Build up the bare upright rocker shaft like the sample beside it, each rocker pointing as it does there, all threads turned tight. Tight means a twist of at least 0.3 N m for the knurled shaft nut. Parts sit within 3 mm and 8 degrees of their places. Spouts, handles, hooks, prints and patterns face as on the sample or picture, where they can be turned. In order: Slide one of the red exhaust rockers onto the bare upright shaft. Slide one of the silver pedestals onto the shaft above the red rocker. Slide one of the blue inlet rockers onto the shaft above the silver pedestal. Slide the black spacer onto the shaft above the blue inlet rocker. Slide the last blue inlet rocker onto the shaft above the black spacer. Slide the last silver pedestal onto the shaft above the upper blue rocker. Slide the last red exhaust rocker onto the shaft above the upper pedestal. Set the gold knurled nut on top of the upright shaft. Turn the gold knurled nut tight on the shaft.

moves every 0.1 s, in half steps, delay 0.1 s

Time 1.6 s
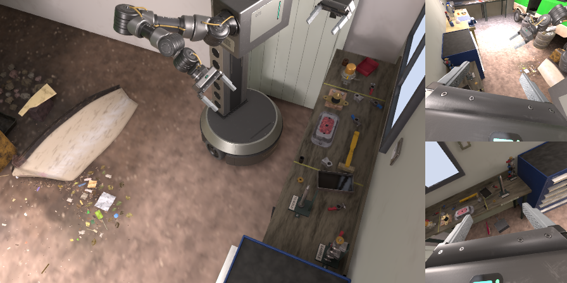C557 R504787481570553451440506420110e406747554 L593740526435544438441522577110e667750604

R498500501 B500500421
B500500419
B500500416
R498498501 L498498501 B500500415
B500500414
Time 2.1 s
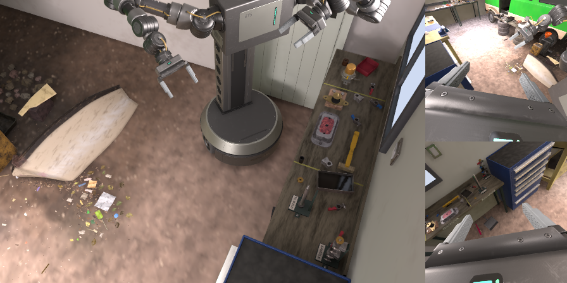C557 R459788497550552431417506444110e391747594 L557740511419544462469522592110e655750565

B500500413
B500500414
B500500414
B500500415
B500500417
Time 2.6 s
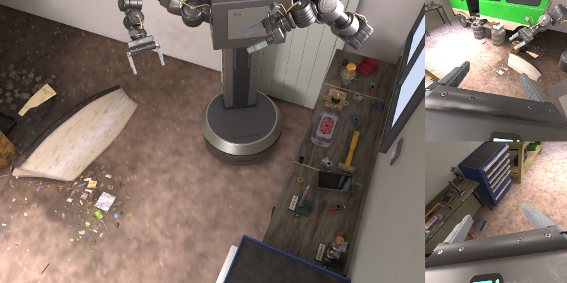C557 R422787527526552419404506473110e388747640 L520740509411544490500522597110e629750529

B500500418
B500500420
B500500424
B500500428
R502500499 B500500432
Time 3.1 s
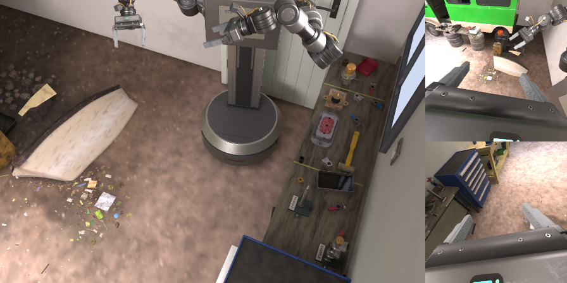C557 R398787563501552415400506502110e399747682 L486740518412544516528522593110e597750505

L502500499 B500500436
R502500499 L502500499 B500500441
B500500446
B500500451
L502500499 B500500458
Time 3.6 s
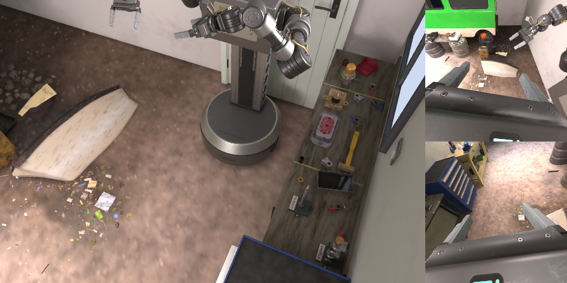C557 R388787595482552417403506524110e416747711 L464740531418544535548522585110e567750493

R501500497 B500500463
B500500469
B500500475
L502500499 B500500482
R501498497e494506501 L504500498 B500500489
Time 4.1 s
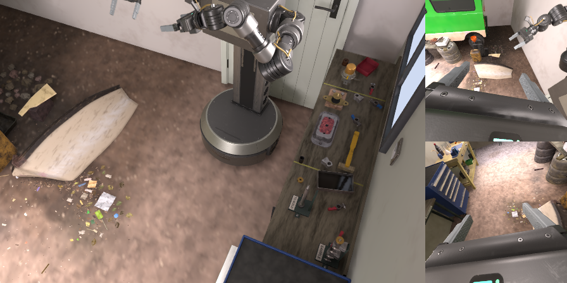C557 R385788612472552420407506536110e428747725 L453740539422544545558522578110e550750490

B500500494
B504500499
B513500500
L498500496 B523500501
B533500501
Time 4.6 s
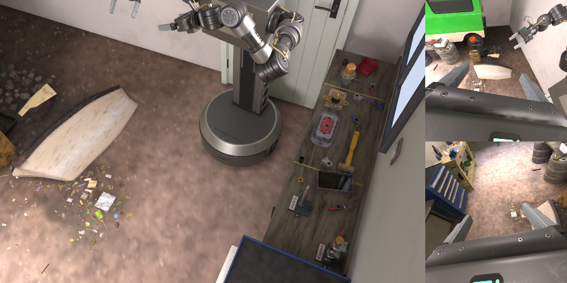C557 R384787612471552420407505537110e428747726 L451739539423544546559523577110e546750487

B542500501
B550500500
B556500500
B561500500
B566500500
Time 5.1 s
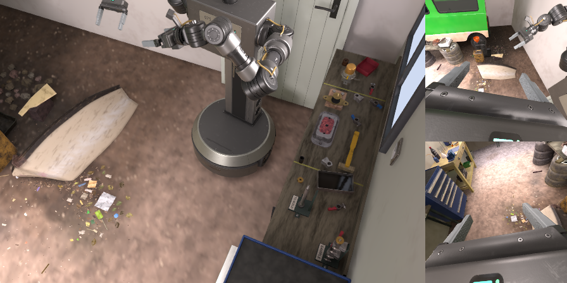C557 R369787590471552420407505537110e415747706 L437739517423544546559523578110e533750468

B569500500
B570500500
B570500500
B567500500
B563500500
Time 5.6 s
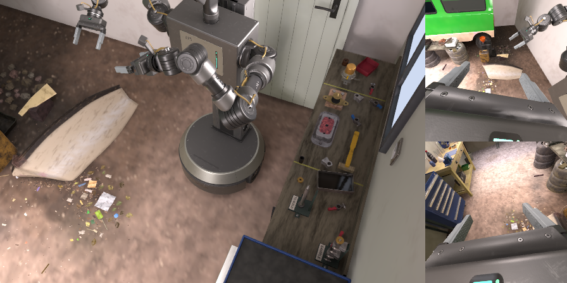C557 R349787558471553420407506537110e395747676 L416740485423544546559522578110e513750437

B559500500
B554500500
B546500500
B538500500
B528500500
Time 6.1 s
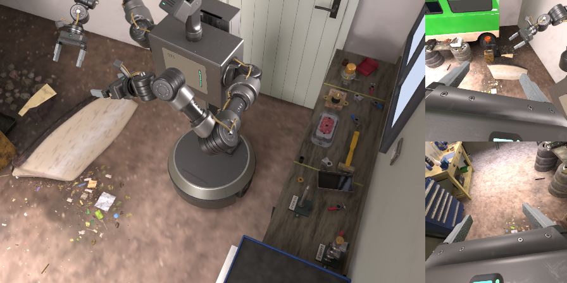C557 R334788536471553420407506537110e378747650 L401740463423544546559522578110e497750412

B519500500
B509500500
B503500503
B502500510
B504500519
